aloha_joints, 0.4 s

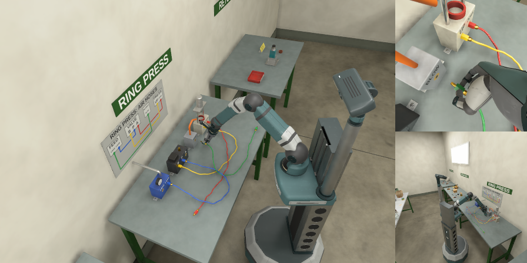R joints 37 47 97 17 89, 559 -336 47, 56 33 -76, -32 -76 -57, 3, tips 18 34 107, 18 60 108, 7 45 62. Torso joints 661. Base. Camera 453 1008 1473, 7 -71 -70, -100 -4 -7
[0.649, 0.816, 1.696, 0.305, 1.552, 0.03, 0.018, 0.034, 0.107, 0.018, 0.060, 0.108, 0.007, 0.045, 0.062, 0.661, 0.000, 0.000, 0.000]

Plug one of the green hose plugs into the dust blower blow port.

[0.638, 0.867, 1.587, 0.362, 1.562, 0.00, 0.020, 0.049, 0.098, 0.021, 0.045, 0.099, 0.007, 0.045, 0.063, 0.661, 0.000, 0.000, 0.000]
